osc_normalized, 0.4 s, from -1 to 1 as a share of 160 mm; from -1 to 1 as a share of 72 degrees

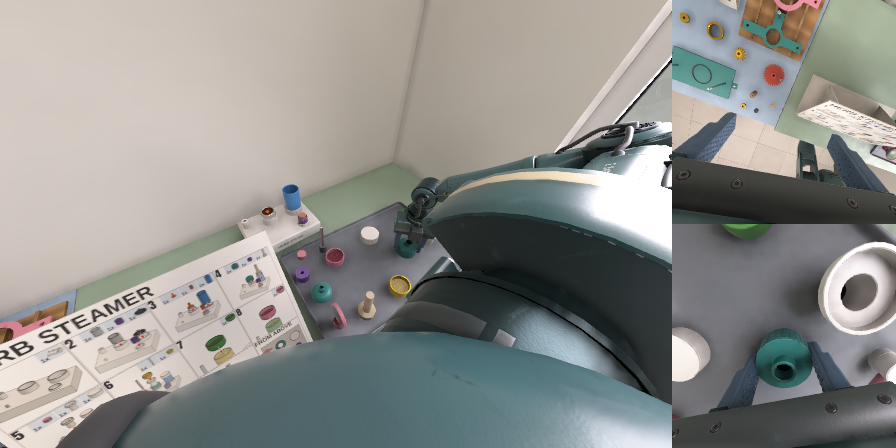R 258 -515 29, 1 0 -100, -83 -55 -1, 57. L 438 367 434, 0 0 -100, 0 -100 0, 110. Base. Head -43 46. Camera 88 -55 576, 51 -48 -72, -68 -73 0

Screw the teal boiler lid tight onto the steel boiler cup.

[0.211, 0.079, 0.237, 0.000, 0.000, 0.051, 0.12, 0.000, 0.000, 0.000, 0.000, 0.000, 0.000, -1.00, 0.000, 0.000, 0.000, 0.000, 0.000]
